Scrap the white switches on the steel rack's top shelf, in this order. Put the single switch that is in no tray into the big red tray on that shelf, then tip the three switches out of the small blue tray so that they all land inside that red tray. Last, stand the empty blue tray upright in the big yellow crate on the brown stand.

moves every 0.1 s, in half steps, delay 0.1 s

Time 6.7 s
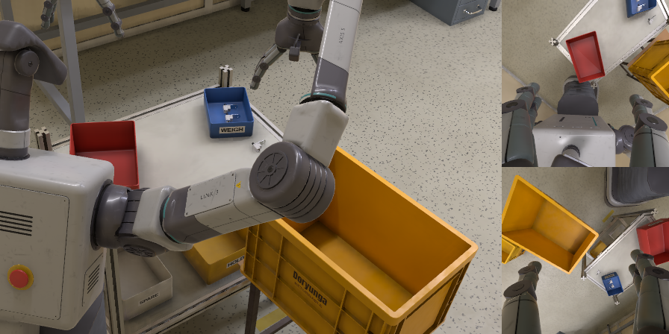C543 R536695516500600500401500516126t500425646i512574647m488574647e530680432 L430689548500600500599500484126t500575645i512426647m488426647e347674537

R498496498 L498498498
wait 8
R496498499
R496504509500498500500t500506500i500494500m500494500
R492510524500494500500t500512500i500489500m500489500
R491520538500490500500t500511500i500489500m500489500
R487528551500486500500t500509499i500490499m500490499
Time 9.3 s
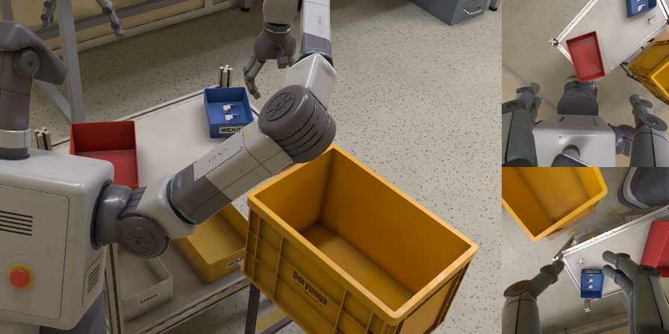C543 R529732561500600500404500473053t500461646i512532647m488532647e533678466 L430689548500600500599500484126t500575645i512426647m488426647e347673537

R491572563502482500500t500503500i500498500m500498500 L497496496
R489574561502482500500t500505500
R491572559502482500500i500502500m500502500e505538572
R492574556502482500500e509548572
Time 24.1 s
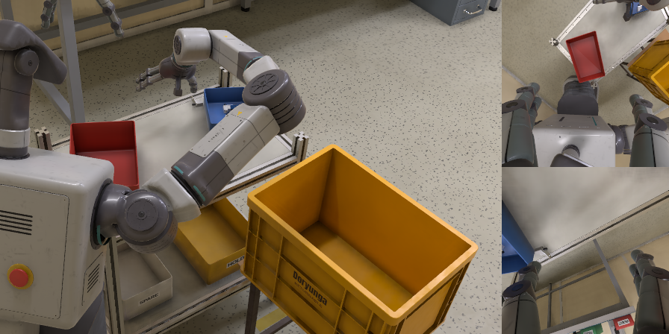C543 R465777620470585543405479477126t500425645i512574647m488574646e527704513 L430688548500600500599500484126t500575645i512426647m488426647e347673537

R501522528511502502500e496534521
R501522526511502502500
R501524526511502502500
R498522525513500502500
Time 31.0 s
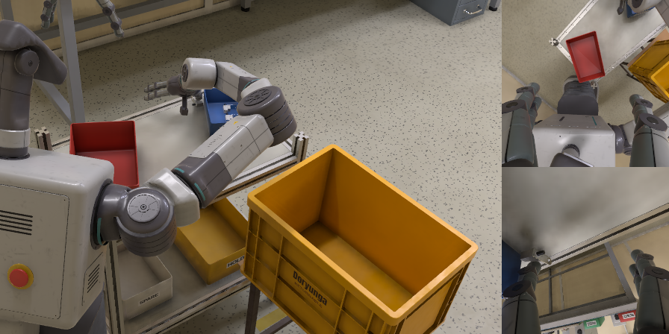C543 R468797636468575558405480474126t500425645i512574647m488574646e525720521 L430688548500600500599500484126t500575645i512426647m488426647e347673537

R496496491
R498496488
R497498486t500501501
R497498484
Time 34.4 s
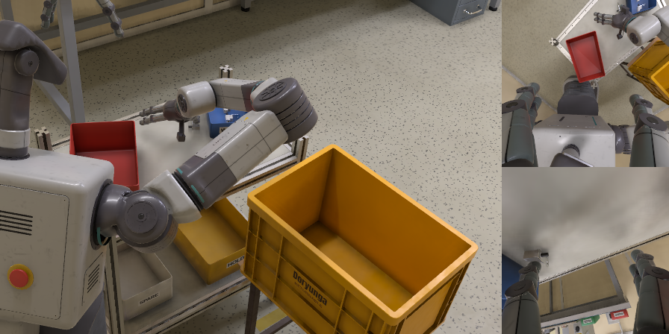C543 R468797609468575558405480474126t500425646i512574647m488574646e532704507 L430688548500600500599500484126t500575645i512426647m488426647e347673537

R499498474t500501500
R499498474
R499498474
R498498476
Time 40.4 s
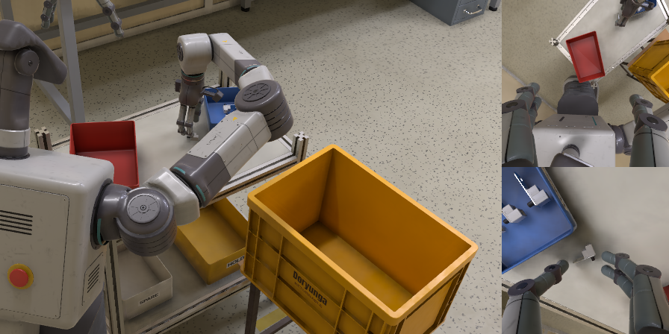C543 R482796605499600498471498404044t500469645i512530646m488531646e523717522 L430688548500600500599500484126t500575645i512426647m488426647e347673537

Rt500503500i500498500
Rt500503500i500498500
Rt500503500i500498500
Rt500503500i500498500
Ri500498500
Ri500498500
Ri500498500
Ri500498500
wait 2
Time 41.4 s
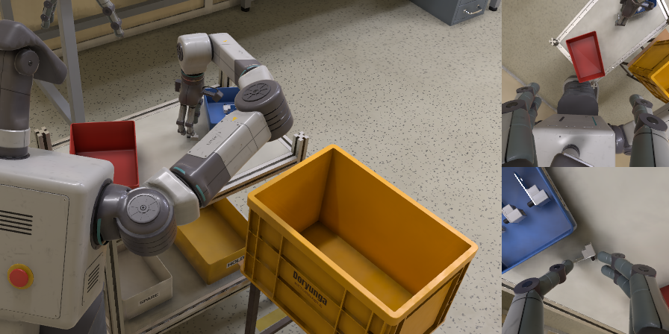C543 R482796605499600498471498404037t500474645i512525646m488531646e523717522 L430688548500600500599500484126t500575645i512426647m488426647e347673537

R499498496
R501502494
R501504492
R498506490
R498506490
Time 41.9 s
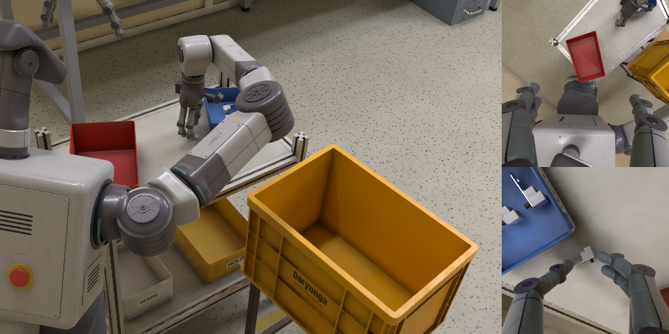C543 R483797604499600498471498404037t500474645i512525646m488531646e524717522 L430688548500600500599500484126t500575645i512426647m488426647e347673537

R497508494
R498508498
R498508498
R500506498
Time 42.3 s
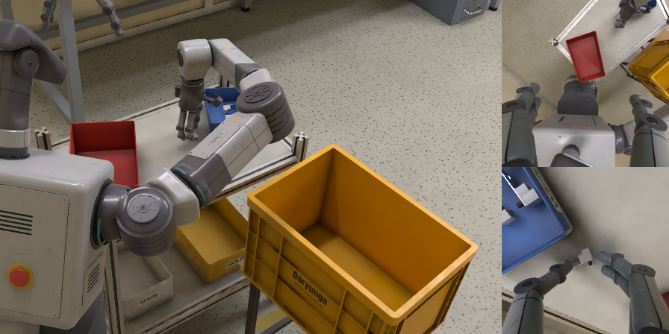C543 R483800603499600498471498404037t500474645i512525646m488531646e524718522 L430688548500600500599500484126t500575645i512426647m488426647e347673537

R500504498
R500504500
hold
R498502498
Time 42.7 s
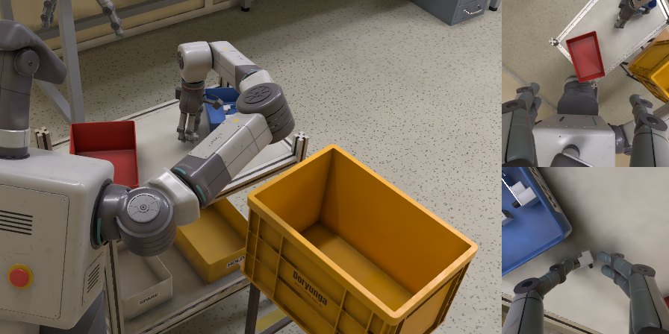C543 R483802603500600498471498404037t500474645i512525646m488531646e524718522 L430688548500600500599500484126t500575645i512426647m488426647e347673537

hold
R498500498
R498498498
R499498496
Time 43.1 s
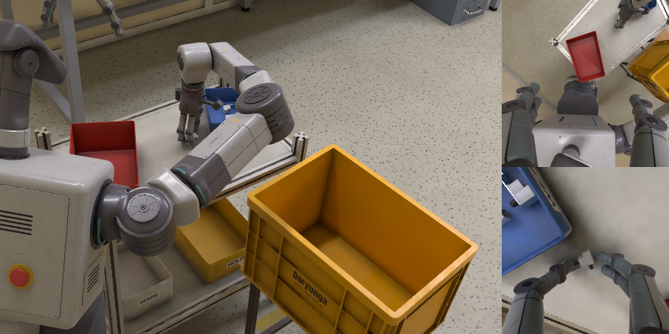C543 R483802603499600498471498404037t500474645i512525646m488531646e524718522 L430688548500600500599500484126t500575645i512426647m488426647e347673537

hold
R502498498
hold
R500500498
R498500498
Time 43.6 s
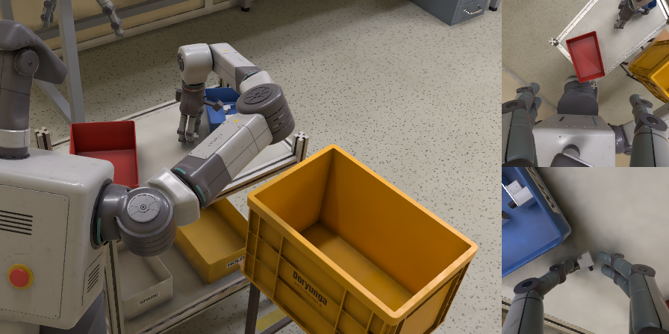C543 R483803603499600498471498404036t500475645i512525646m488531646e524719522 L430688547500600500599500484126t500575645i512426647m488426647e347673537

R498502498
R498496498
Rt500500501
hold
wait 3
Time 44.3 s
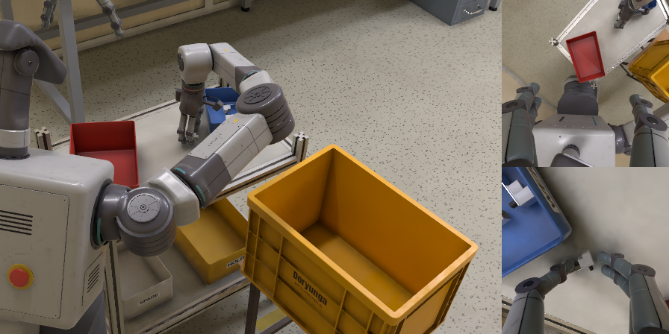C543 R483803603500600498471498404036t500475646i512525646m488531646e524718522 L430688548500600500599500484126t500575645i512426647m488426647e347673537

R495498497t500500499
R493498497t500499499
hold
hold
hold
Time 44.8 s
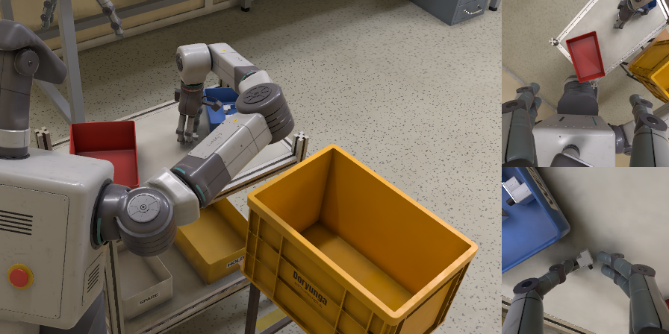C543 R482803603499600498471498404036t500474645i512524646m488531646e524718522 L430688548500600500599500484126t500575645i512426647m488426647e347673537

Ri500498500
Rt500502501
hold
Ri500498501
Rt500502501
hold
Rt500502500i500498500
Rt500502500
hold
Ri500498500
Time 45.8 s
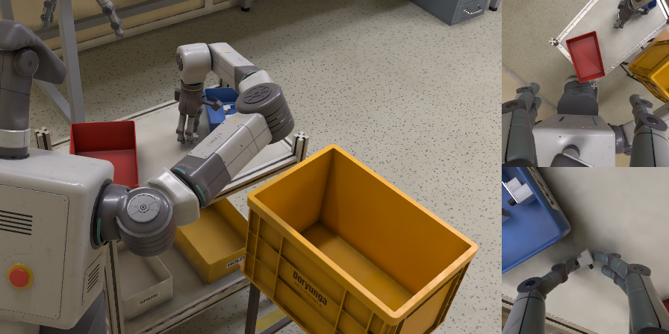C543 R482802603500600498471498404033t500476646i512521647m488531646e524718522 L430688548500600500599500484126t500575645i512426647m488426647e347673537

hold
hold
R501498496500494500500i500498500
R503496495500492498500
R503496495500494498500
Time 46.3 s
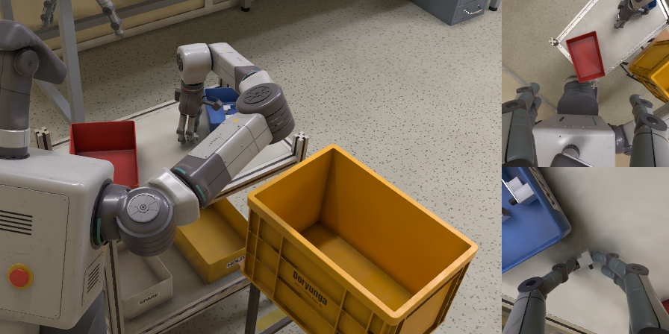C543 R483802603500600498473498404031t500477647i512518647m488531646e524718522 L430688548500600500599500484126t500575645i512426647m488426647e347673537

Ri500498500
hold
Rt500501500
Rt500502500i500498500
hold
Rt500502500
Ri500498500
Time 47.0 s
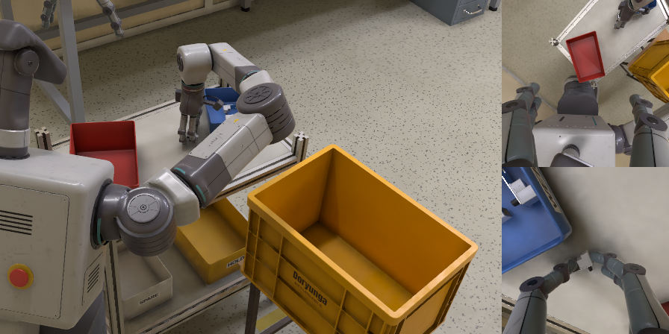C543 R483802602500600498475498403027t500479646i512515647m488531646e524718521 L430688548500600500599500484126t500575645i512426647m488426647e347673537

Rt500502500
hold
Rt500502500i500498500
Rt500502500
hold
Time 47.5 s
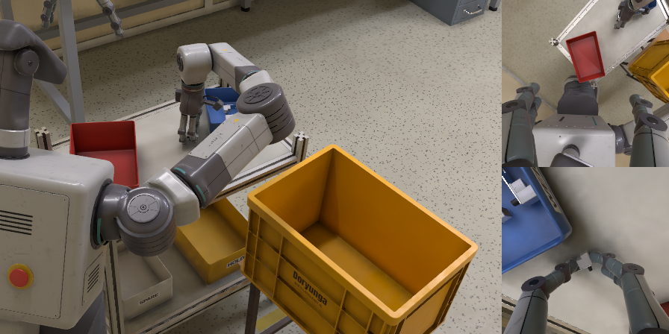C543 R483802602500600498475498403025t500481647i512514648m488531646e524718521 L430688548500600500599500484126t500575645i512426647m488426647e347673537

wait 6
R500494498
R500490498
R498488500
R498486500
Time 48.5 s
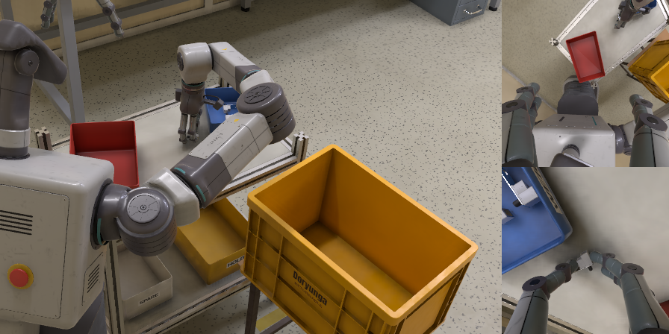C543 R483802602500600498475498403025t500481647i512514648m488531646e525718521 L430688548500600500599500484126t500575645i512426647m488426647e347673537

R498490498
hold
hold
hold
Rt500505500i500496499
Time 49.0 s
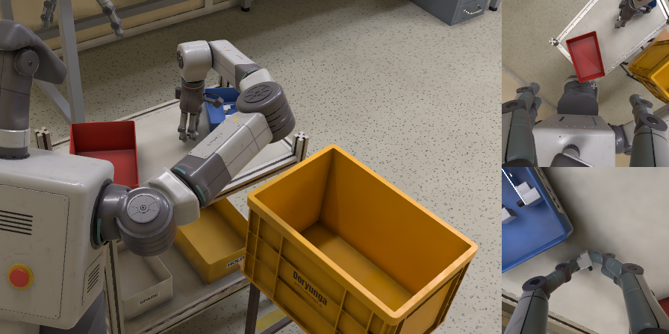C543 R483801603500600498475498403025t500481647i512514648m488531646e524717521 L430688548500600500599500484126t500575645i512426647m488426647e347673537

Rt500504500
Rt500504500
Rt500506499
Rt500507498
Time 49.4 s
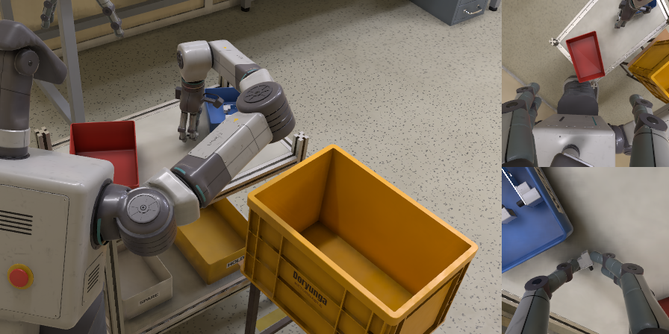C543 R483801603500600498475498403023t500483648i512515648m488531646e524717521 L430688548500600500599500484126t500575645i512426647m488426647e347673537

Rt500509497
hold
hold
hold
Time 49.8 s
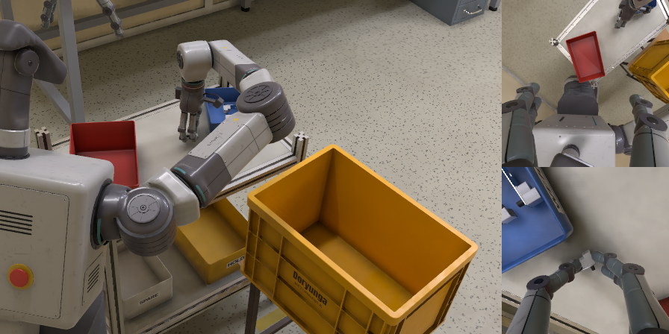C543 R483801603500600498475498403021t500486647i512517649m488531646e524717521 L430688548500600500599500484126t500575645i512426647m488426647e347673537

hold
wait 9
R499486496502502502500
R499474492503506504500
R496460489503510506500
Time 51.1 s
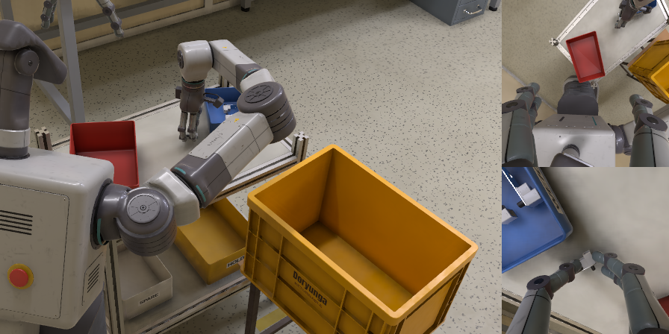C543 R483799602499600499474499403021t500486647i512517649m488531646e525717521 L430689548500600500599500484126t500575645i512426647m488426647e347673537

R493450483505514507500
R488440478503520508500
R482434471502526510500e518486476
R474436468500528510500e515490481
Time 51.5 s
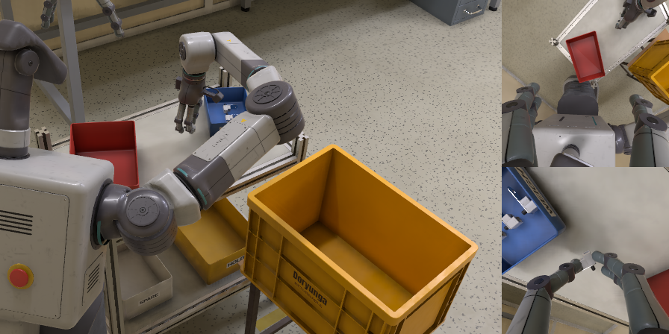C543 R481789599494600502462500407021t500486647i512517649m488531646e529713516 L430688547500600500599500484126t500575645i512426647m488426647e347673537

R468442467498530511500
R461448466496530513500
R461452465496530513500
R461458465496530511500
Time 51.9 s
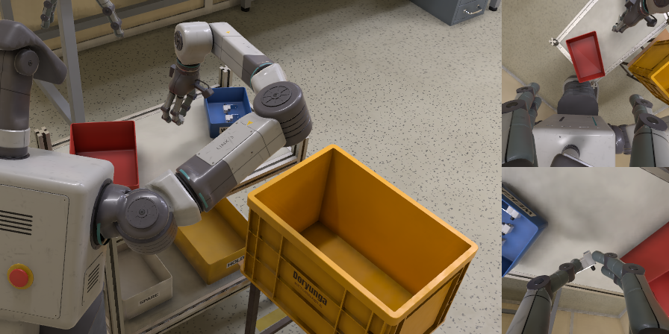C543 R474778592486599503444495418021t500486647i512517649m488531646e532709511 L430689548500600500599500484126t500575645i512426647m488426647e347673537

R461468465496530509500
R457478463494530509500
R452486460493530507500
R448488459491530504500e495496505
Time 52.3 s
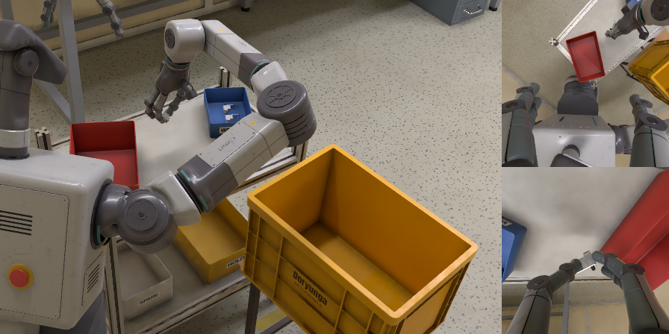C543 R466772585480598504427488432021t500486647i512517649m488531646e533706507 L430688548500600500599500484126t500575645i512426647m488426647e347673537

R443490456490530502500
R441492456488530502500
R441494456488530502500
R438494452486530503500
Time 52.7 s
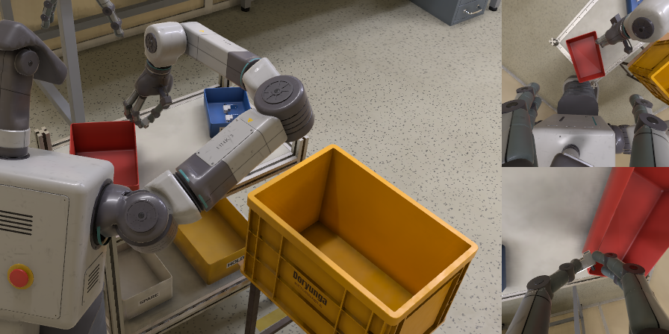C543 R455771576479598501415482450021t500486647i512517649m488531646e532703507 L430688548500600500599500484126t500575645i512426647m488426647e347673537

R438496452488528502500
R439498454490526502500
R437504457490524502500e479494520
R439514465492522501500e475500527
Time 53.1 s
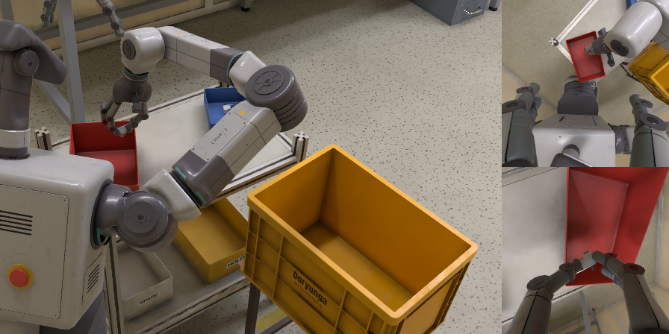C543 R442771567478598498407478470021t500486647i512517649m488531646e528699509 L430688548500600500599500484126t500575645i512426647m488426647e347673537

R440528470494518501500
R451544479496512501500e478516533
R465556484498508502500e490542534
R481568487498504502500e500554533
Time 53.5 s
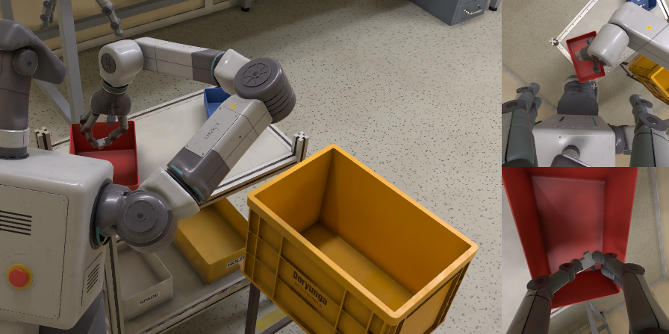C543 R431779562477597496404477482021t500486647i512518649m488531646e522699515 L430689548500600500599500484126t500575645i512426647m488426647e347673537

R494570489e505560526
R499566492e502552522
R499556496e499536516
R498540498e496524513
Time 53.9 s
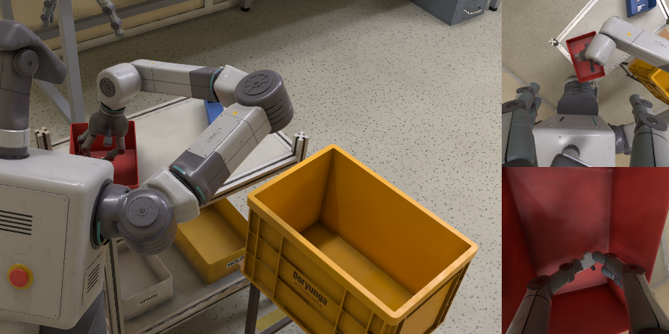C543 R429793560476597496404476483021t500486647i512518649m488531646e523709520 L430688548500600500599500484126t500575645i512426647m488426647e347673537

R498524500e494518511
R498510498e497512507
hold
hold
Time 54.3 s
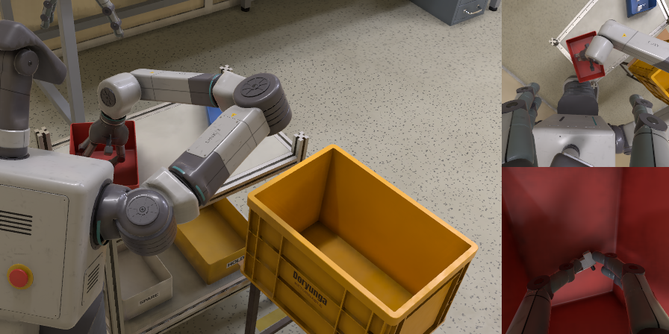C543 R429799560476597496404476483021t500486647i512518649m488531646e522712521 L430688548500600500599500484126t500575645i512426647m488426647e347673537

hold
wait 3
R500498500
hold
hold
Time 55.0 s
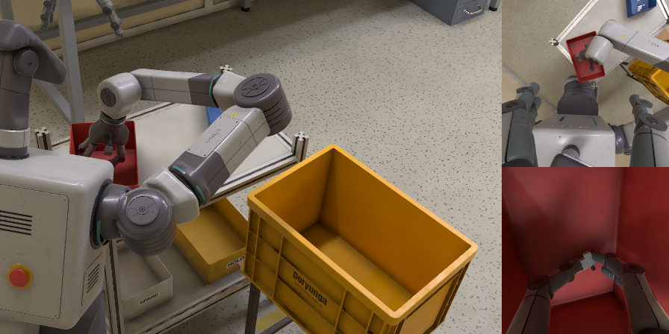C543 R429799560476597496404476483021t500486647i512518649m488531646e522712521 L430688548500600500599500484126t500575645i512426647m488426647e347673537

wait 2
R498498498
R496500501
R498502498
R500502498
R500500498
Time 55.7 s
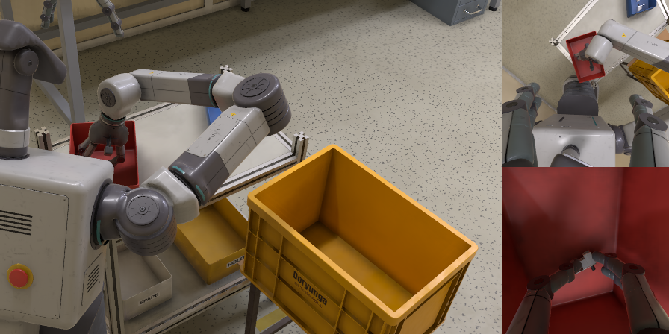C543 R429799561476597496404476483021t500486647i512518649m488531646e522713522 L430688548500600500599500484126t500575645i512426647m488426647e347673537

R500500498
Re499510504
hold
hold
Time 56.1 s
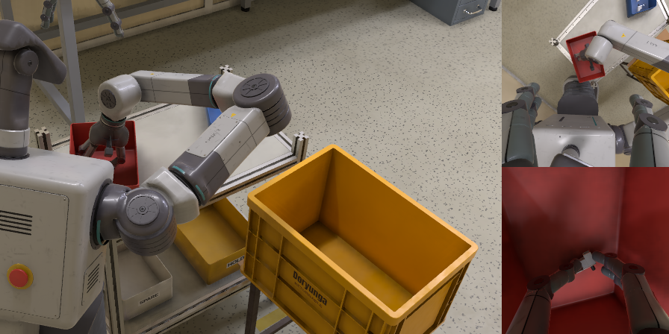C543 R429800560476597496404476483021t500486647i512518649m488531646e522713522 L430688548500600500599500484126t500575645i512426647m488426647e347673537

R498496498
hold
hold
Rt500502499i500496499
Rt500499500i500499500
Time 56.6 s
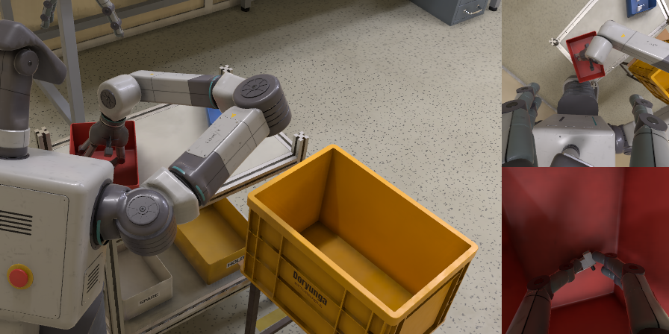C543 R429800560476597496404476483021t500486647i512518649m488531646e522713522 L430688548500600500599500484126t500575645i512426647m488426647e347673537

Ri500501500m500501500
Rt500499500i500502500m500502500
Rt500498500i500502500m500503500
Rt500497500i500503500m500504500
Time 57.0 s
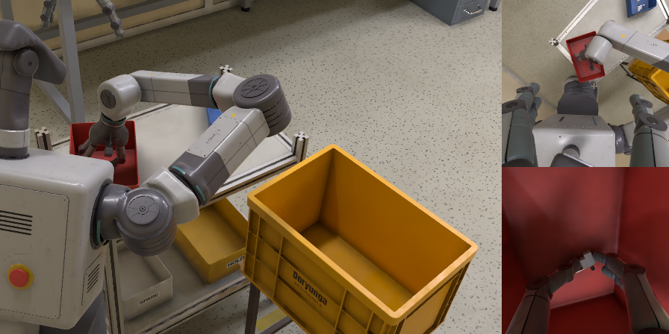C543 R429800560476597496404476483025t500484647i512520649m488533646e522713522 L430688548500600500599500484126t500575645i512426647m488426647e347673537

Rt500489499i500510498m500509500
Rt500484499i500512498m500512500
Rt500487499i500509498m500509500
Rt500493499i500504499m500503500
